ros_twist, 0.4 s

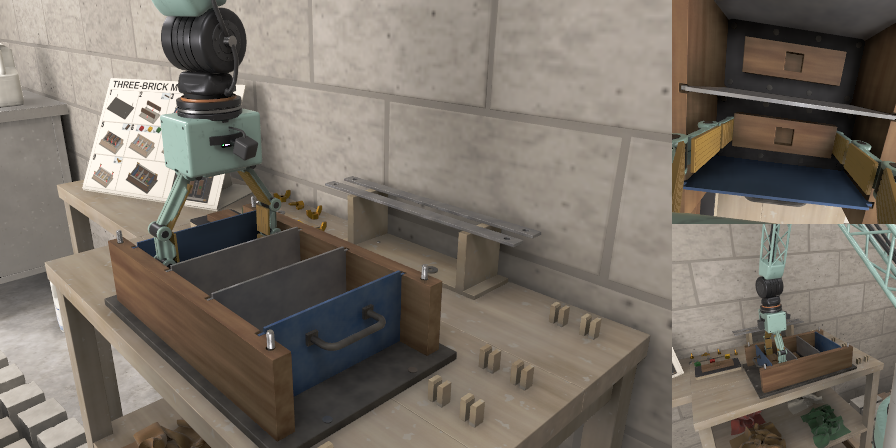R 648 95 62, -1 0 -100, -99 10 1, 149. Base. Camera 164 -610 448, 68 65 -35, 69 -73 -2

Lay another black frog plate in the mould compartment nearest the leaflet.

twist: {linear: {x: 0.000, y: 0.000, z: -0.043}, angular: {x: 0.00, y: 0.00, z: 0.00}}
gripper: {position: 0.141}
cmd_vel: {linear: {x: 0.000, y: 0.000}, angular: {z: 0.000}}
